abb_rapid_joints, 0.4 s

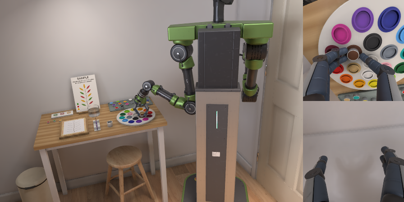R joints 0 15 138 0 -110 0, 618 -222 1156, 99 0 -13, 13 0 99, 126, tips 0 -75 146, 12 74 147, -12 74 147. L joints 75 -16 132 -12 -78 -162, 140 540 837, 0 0 -100, -8 100 0, 29, tips 0 24 145, 12 -22 146, -12 -23 146. Torso joints 576. Base. Camera -1658 30 1746, 89 21 -40, 20 -98 -7
T_ROB_R: MoveAbsJ [0.1,15.3,137.9,0.1,-110.3,0.1], vmax, fine, tool0;
T_ROB_R: g_MoveTo 126.1;
T_ROB_R: Set_thumb [0.0,-75.0,145.5];
T_ROB_R: Set_index [11.5,73.7,146.7];
T_ROB_R: Set_middle [-11.5,73.7,146.7];
T_ROB_L: MoveAbsJ [75.5,-16.0,131.6,-12.5,-77.8,-162.1], vmax, fine, tool0;
T_ROB_L: g_MoveTo 28.8;
T_ROB_L: Set_thumb [0.0,23.6,144.9];
T_ROB_L: Set_index [11.5,-22.1,146.2];
T_ROB_L: Set_middle [-11.5,-22.6,146.4];
Set_torso [575.7];
Set_base [0.0,0.0,0.0];

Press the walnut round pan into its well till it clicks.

T_ROB_R: MoveAbsJ [0.2,15.3,137.9,0.1,-110.3,0.2], vmax, fine, tool0;
T_ROB_R: Set_thumb [0.0,-74.8,145.6];
T_ROB_R: Set_index [11.5,73.6,146.8];
T_ROB_R: Set_middle [-11.5,73.6,146.8];
T_ROB_L: MoveAbsJ [75.3,-15.4,134.6,-11.1,-85.5,-162.9], vmax, fine, tool0;
T_ROB_L: g_MoveTo 31.3;
T_ROB_L: Set_thumb [0.0,24.2,144.9];
T_ROB_L: Set_index [11.5,-23.8,146.2];
T_ROB_L: Set_middle [-11.5,-24.3,146.4];
Set_base [0.0,0.1,0.0];
